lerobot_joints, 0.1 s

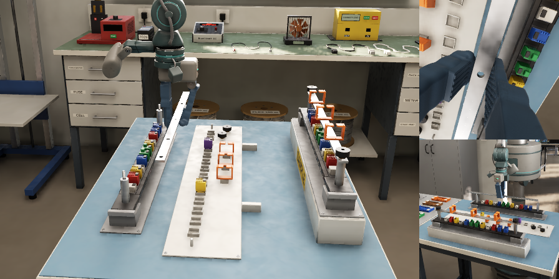R joints -19 59 100 0 21 -81, 547 180 129, 0 0 -100, -98 -18 0, 17. Torso joints 478. Base. Camera 874 -800 504, -22 90 -38, 97 24 1
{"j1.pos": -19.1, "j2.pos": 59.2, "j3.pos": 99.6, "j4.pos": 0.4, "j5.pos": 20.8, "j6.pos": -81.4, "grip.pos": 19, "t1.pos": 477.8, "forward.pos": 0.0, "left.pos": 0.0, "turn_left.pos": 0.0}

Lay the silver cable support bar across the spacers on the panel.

{"j1.pos": -20.0, "j2.pos": 57.2, "j3.pos": 108.3, "j4.pos": 1.0, "j5.pos": 14.7, "j6.pos": -81.0, "grip.pos": 0, "t1.pos": 477.8, "forward.pos": 0.0, "left.pos": -0.1, "turn_left.pos": 0.0}
